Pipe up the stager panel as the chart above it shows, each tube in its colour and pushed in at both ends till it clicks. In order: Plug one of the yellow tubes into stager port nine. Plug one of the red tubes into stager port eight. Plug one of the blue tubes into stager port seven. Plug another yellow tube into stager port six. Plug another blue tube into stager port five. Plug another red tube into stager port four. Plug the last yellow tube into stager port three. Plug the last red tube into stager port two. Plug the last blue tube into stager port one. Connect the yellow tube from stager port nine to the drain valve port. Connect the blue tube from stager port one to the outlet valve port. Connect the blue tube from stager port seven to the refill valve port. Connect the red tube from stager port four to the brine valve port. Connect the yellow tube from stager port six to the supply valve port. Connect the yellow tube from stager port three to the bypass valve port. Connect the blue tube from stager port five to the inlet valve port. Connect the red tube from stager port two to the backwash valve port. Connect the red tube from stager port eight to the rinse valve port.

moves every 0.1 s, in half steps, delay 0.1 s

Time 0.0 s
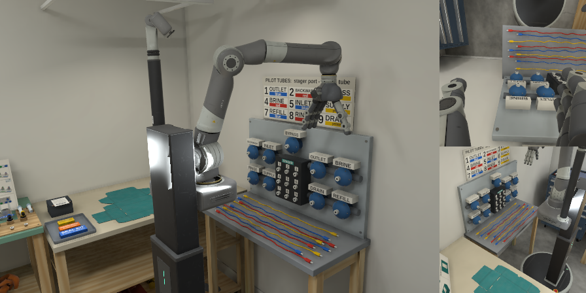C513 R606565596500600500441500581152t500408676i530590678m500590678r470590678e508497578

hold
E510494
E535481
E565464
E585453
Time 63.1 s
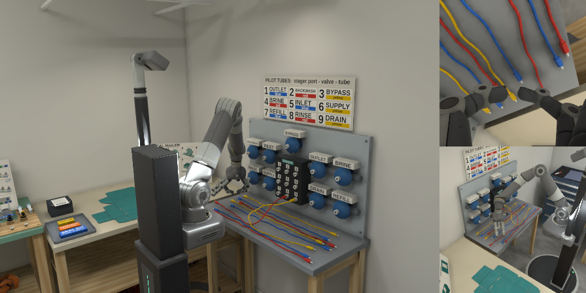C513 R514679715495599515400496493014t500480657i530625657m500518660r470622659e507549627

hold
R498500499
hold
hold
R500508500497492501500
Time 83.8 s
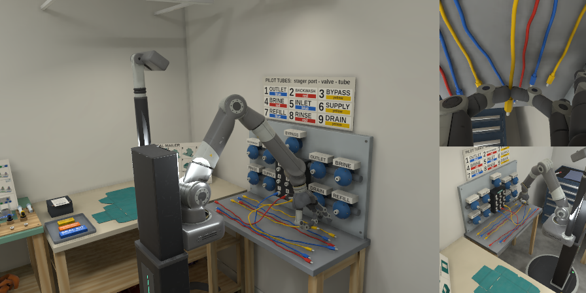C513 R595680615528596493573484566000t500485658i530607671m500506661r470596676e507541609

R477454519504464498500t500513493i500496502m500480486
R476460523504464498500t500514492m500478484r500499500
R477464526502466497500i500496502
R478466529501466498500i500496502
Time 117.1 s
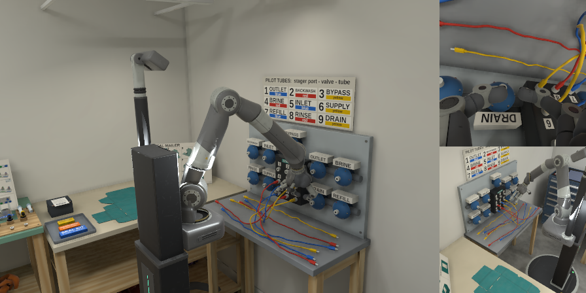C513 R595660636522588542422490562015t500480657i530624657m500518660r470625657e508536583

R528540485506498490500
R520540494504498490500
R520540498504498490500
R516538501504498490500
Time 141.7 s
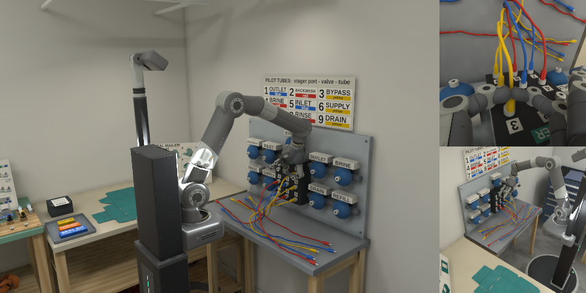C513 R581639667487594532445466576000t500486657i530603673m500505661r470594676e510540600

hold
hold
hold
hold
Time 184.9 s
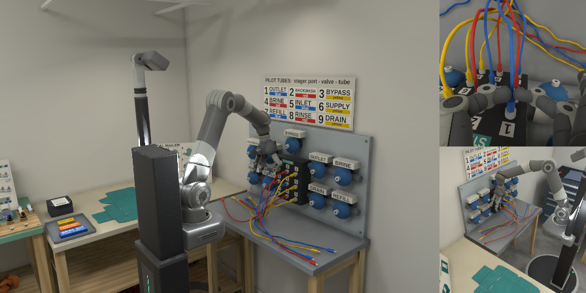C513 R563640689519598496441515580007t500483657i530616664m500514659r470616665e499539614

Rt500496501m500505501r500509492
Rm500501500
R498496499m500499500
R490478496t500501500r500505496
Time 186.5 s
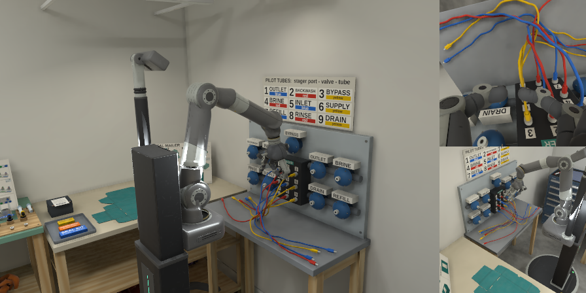C513 R569636645517598511465496594015t500480658i530624657m500518660r470624658e481529588

R526528408508522498500
R528538414508522498500
R529550419507524497500
R530564429503526495500
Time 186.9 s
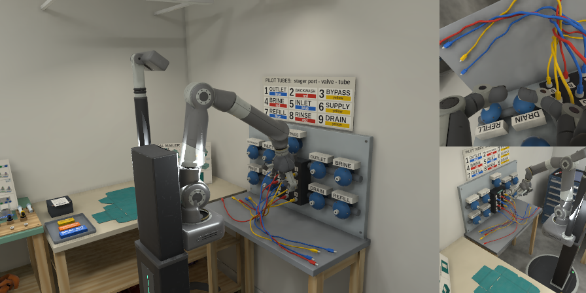C513 R575644625520597514482490598015t500480658i530624657m500518660r470624658e481529585

R530574443499526494500
R528582459497526493500
R529588469497526493500
R527590479494524494500
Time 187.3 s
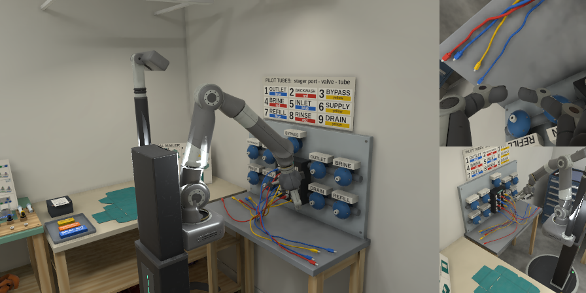C513 R581660615525596509500490600015t500480658i530624657m500518660r470624658e488530587

R525588487493522493500
R518570494494518494500
R510548499495512497500
R504524500497506498500
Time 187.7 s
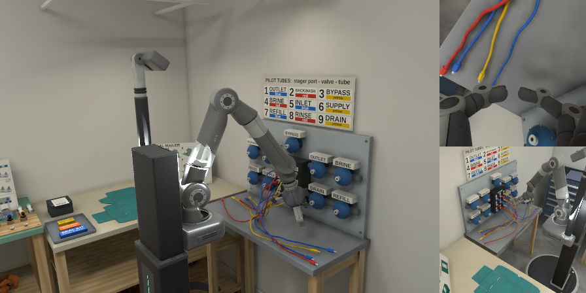C513 R586677612529596501515494599015t500480658i530624657m500518660r470624658e503535595

R502506501
hold
hold
hold
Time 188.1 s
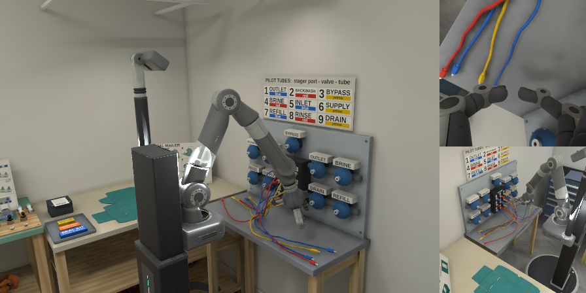C513 R587679612530595500517495598015t500480658i530624657m500518660r470624658e505537598

hold
R504518482502506508500
R509538459506510518500
R516552440506512525500e572532471
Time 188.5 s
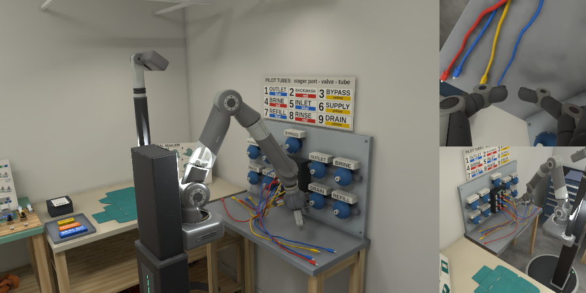C513 R587683608524597500521495598015t500480658i530624657m500518660r470624658e510539595

R516556432508514529500e580540470
R511562448507512523500e576544469
R508564465505508515500e564542476
R503552480502504508500
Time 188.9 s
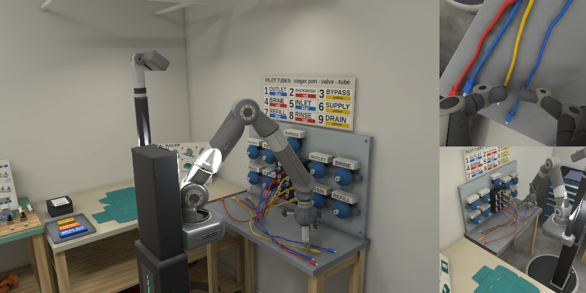C513 R590695597507600503529495595015t500480658i530624657m500518660r470624658e523546591

R500536496
R500518500
hold
hold
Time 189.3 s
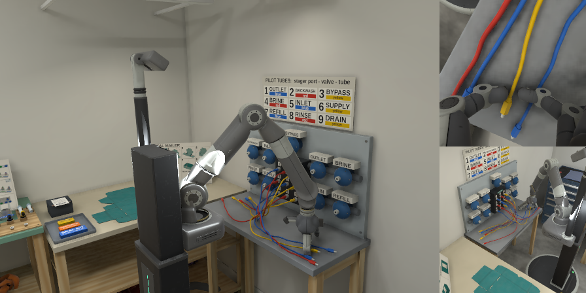C513 R590701595505600503531496595014t500481656i530624657m500518660r470624658e530551589

Rt500503501m500495500
R502504501
hold
Rt500503501m500496500
Rm500496501
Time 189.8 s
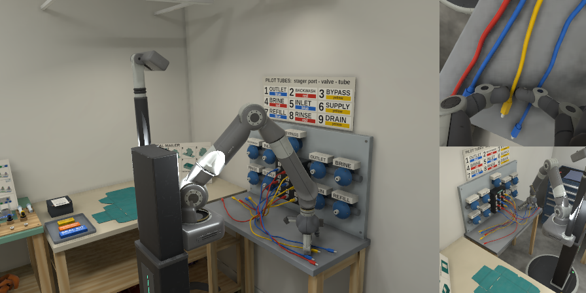C513 R590701595505600503531496595007t500483656i530624657m500514660r470624658e530551589

Rm500496501
Rt500503501m500495500
Rm500495500
Rt500504501m500495500
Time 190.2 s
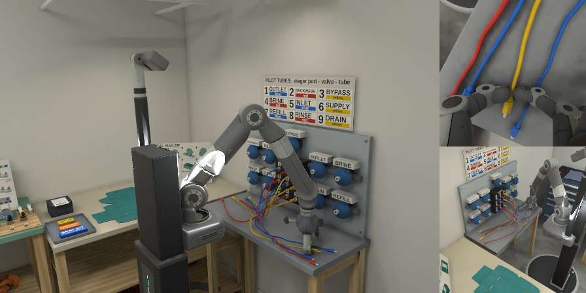C513 R590701596505600503530495595002t500485657i530624657m500511660r470624658e530551589

Rt500499500m500499499r500501499
Rt500504498i500497503m500491495r500499501
R498508499t500509495i500493506m500484490r500496504
Rt500512493i500493506m500479486r500492506
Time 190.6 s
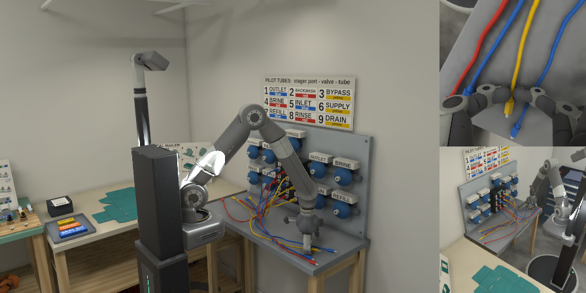C513 R590701595505600503531495595000t500486656i530622659m500509659r470622660e530551589

Ri500492506m500481488r500491507
Ri500492506r500492506
Rt500510495i500492506r500492505
R500500500i500492505r500492505
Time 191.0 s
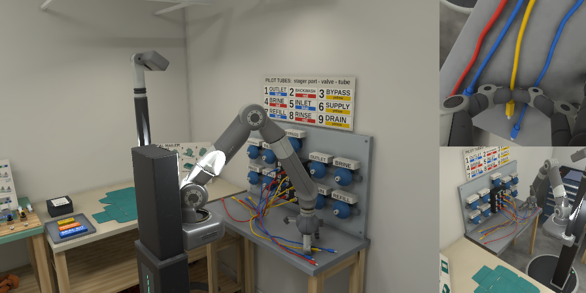C513 R590701596505600504530495595000t500488656i530616664m500507658r470614666e531551589

R498478499i500492505r500492505
R498452499500498500500t500511495i500492505m500482489r500492505
R497430508506490499500i500492505r500492505
R497420517511482497500i500492505r500492504
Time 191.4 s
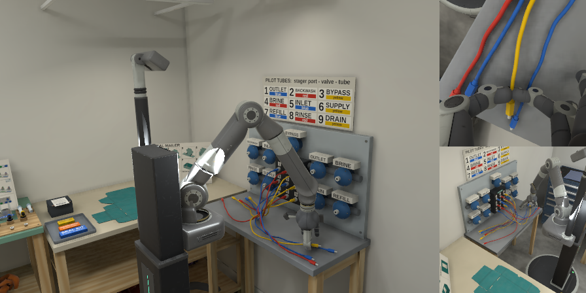C513 R590694596506600505529494596000t500488656i530607670m500507659r470605671e527548588

R497430524517476496500t500511494i500492505m500481488
R495442530519474495500i500492504r500496502
R495452530521472497500r500496502
R494458532522472499500i500497501
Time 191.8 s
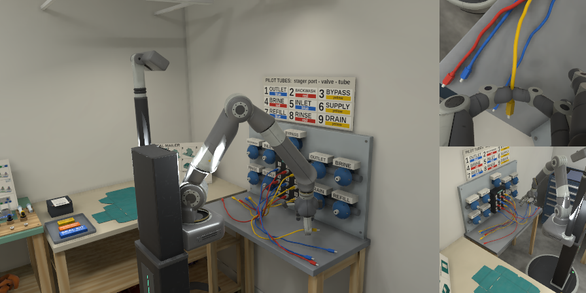C513 R589678603507598520507479597000t500488657i530597675m500507659r470597675e515540579

R496464533522472499500t500512493i500497501
R498470534523472500500
R497476536524472503500
R497482536524472503500m500480487
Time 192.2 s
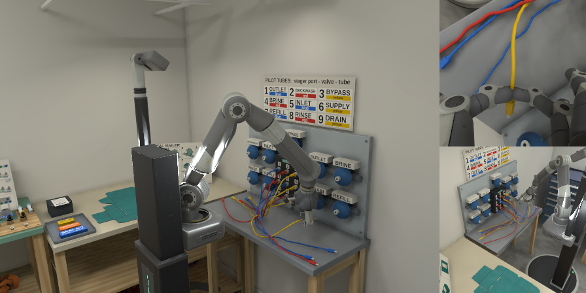C513 R587671611500593537487463592000t500489657i530594676m500507660r470595676e515540573

R498486537524472503500
R497490538523472505500
R500494538522472506500
R500496538521472508500
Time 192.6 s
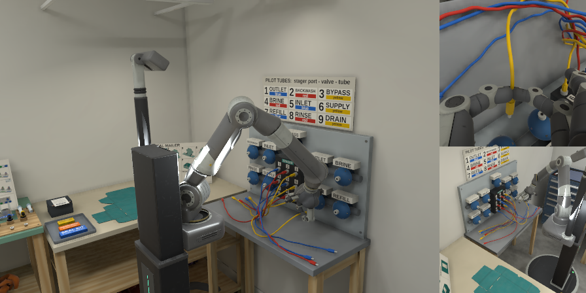C513 R587668618490586550471450581000t500488657i530594676m500507660r470595676e520544568

R502500539523474509500
R505502538520474510500
R512504538517478511500
R518508539514482508500
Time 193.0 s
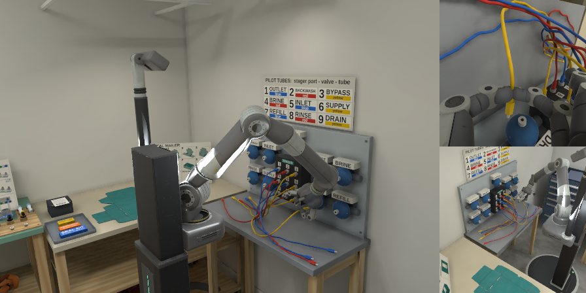C513 R587668627473577558459436565000t500489657i530594676m500507660r470595676e531552564

R524512534509488505500
R528512527
R518508516
hold
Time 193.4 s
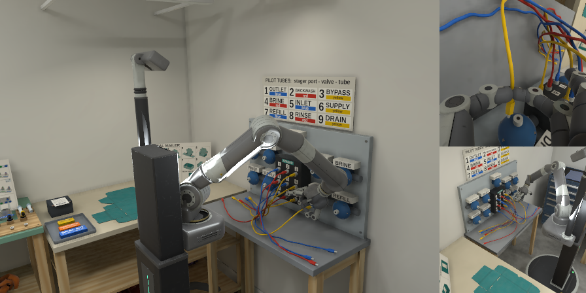C513 R593670634466573560457431559000t500489657i530594676m500507660r470595676e540562565

hold
hold
hold
R499496516
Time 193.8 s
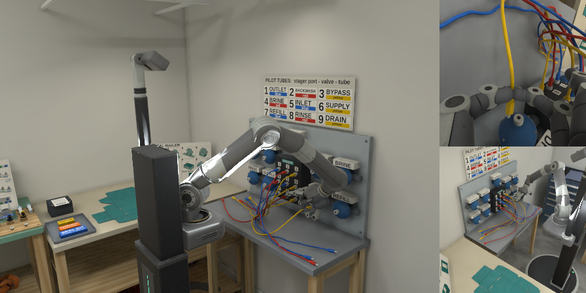C513 R593671634466573560457431559000t500489657i530594676m500507660r470595676e541563565

R499492532
R499492532
R500494523
R500498514
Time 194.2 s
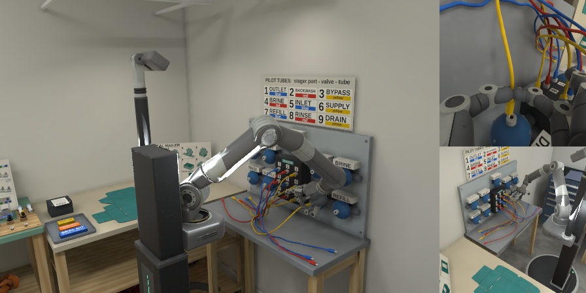C513 R592669640466573560457432559000t500488657i530594676m500507660r470595676e541562567

R503502511
R504504509
R506504509
R511502505
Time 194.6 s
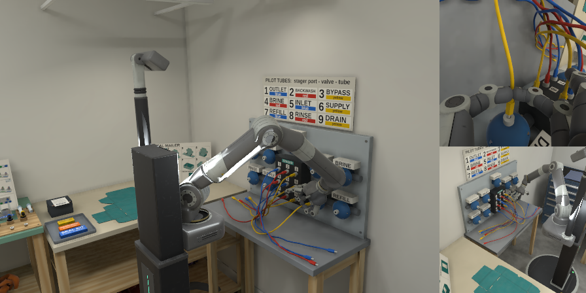C513 R593670642466573560457432559000t500488657i530594676m500507660r470595676e542563569

R513500501
R512500503
R512502507
R514500511
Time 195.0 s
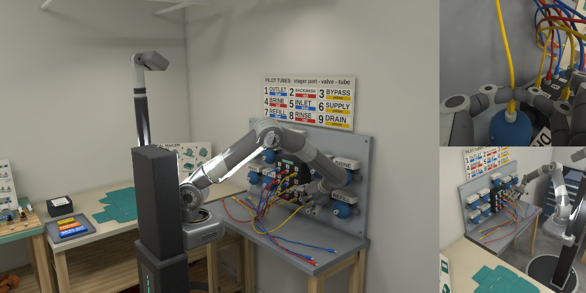C513 R595670643466573560457431559000t500489657i530594676m500507660r470595676e543565569

R519500512
R517500511
R516502512
R513502510
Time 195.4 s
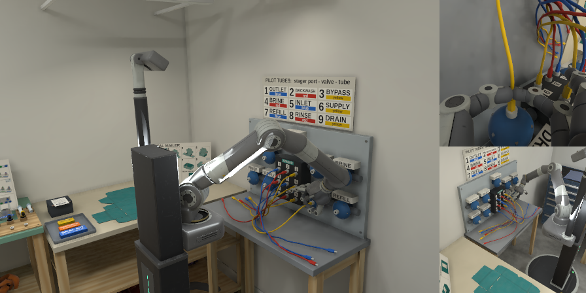C513 R598670644466573560458431559000t500489657i530594676m500507660r470595676e545567570

hold
hold
R500498500t500510494i500503499m500483488r500502499
R491496492t500502497i500514493m500493494r500514492
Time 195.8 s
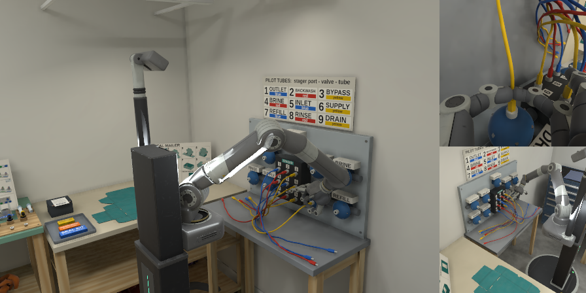C513 R597670644466573560457431559000t500489657i530594676m500507660r470595676e545567570

R493498493t500494501i500526484m500506499r500520489
Rt500491501i500522486m500511500r500526483
Rt500492501i500516489m500511500r500516489
Rt500494501i500509492
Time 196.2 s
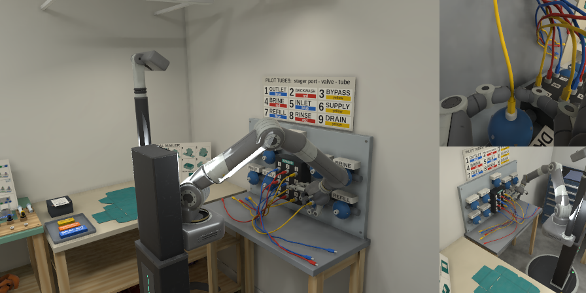C513 R596670643466573560457431559011t500482657i530619662m500516660r470620661e544565570

Rt500498500m500503500r500505496
Rm500499500
R499496497
R502482482m500499500
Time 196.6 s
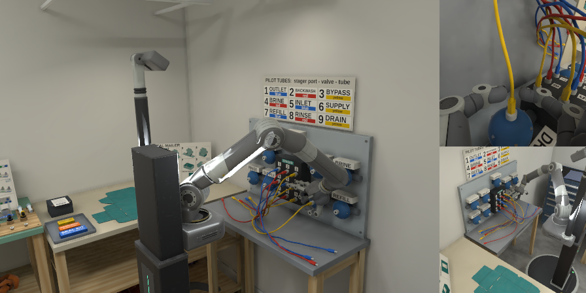C513 R596670643466573560457431559016t500479657i530624657m500519660r470624658e544565570

R505466465
R505464454498504499500e476472490
R502472452495510497500
R497490456491516492500
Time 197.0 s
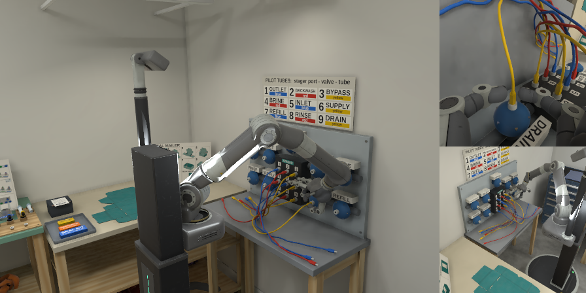C513 R597663634470574560459433562015t500480657i530624657m500518660r470625657e538559567

R491506457486522489500
R490514456483526489500
R490516456482526491500
R489516453482526491500
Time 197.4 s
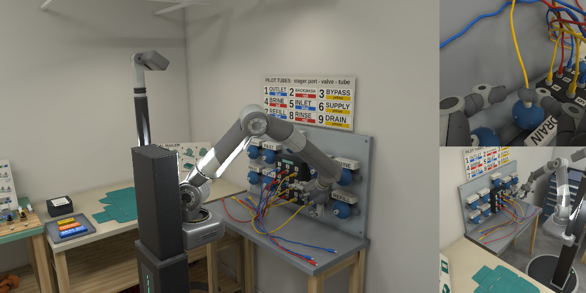C513 R596665625485582555465443575015t500480657i530624656m500518660r470625657e530552567

R487516452480528490500
R487516452479528492500
R489516453479528492500
R489516453478528494500
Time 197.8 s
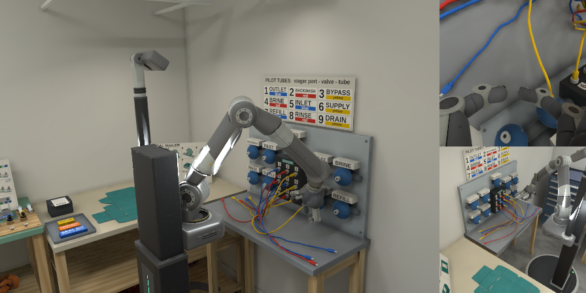C513 R594669614501590544480457588015t500480657i530624656m500518660r470625657e520544570

R487516452479526496500
R489516453479526496500
R489518453477526495500
R486518454478526498500
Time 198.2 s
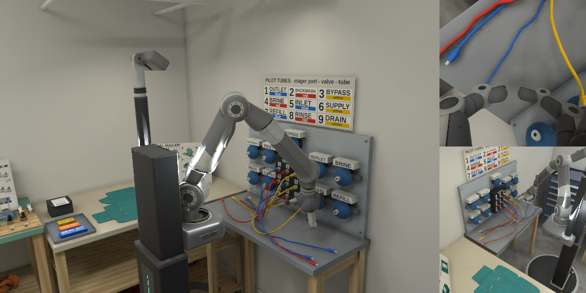C513 R591673603512595528499472596015t500480657i530624656m500518660r470625657e513539574

R488518455477528500500
R488518455478528501500
R490516459478524501500
R491514466483518501500
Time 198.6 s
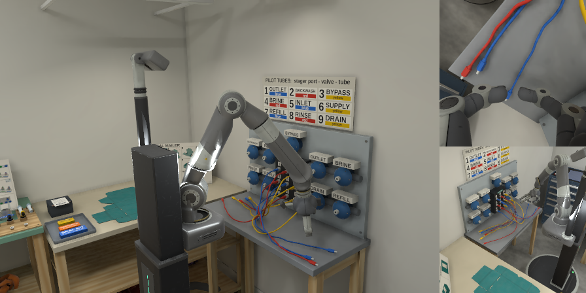C513 R589677592516598510519487597015t500480657i530624656m500518660r470625657e510537580

R495510478487514502500
R498504487
hold
hold
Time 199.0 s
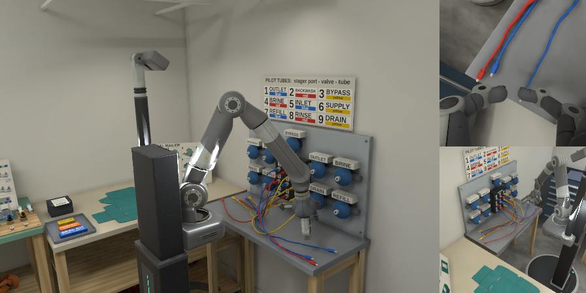C513 R588679587516599501528495596015t500480657i530624656m500518660r470625657e510537585

R500500500
R498502499499502502500
R498510492501508503500
R497520486501514506500
